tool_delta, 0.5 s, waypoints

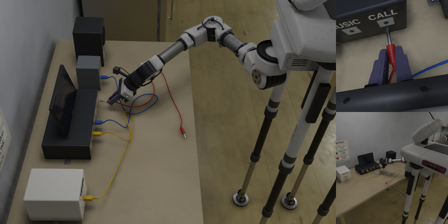R -187 1252 1277, -66 75 -1, -2 1 100, 12. Base. Camera 1304, 3 72 70, 100 -4 0

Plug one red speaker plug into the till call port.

R511499506500493500488
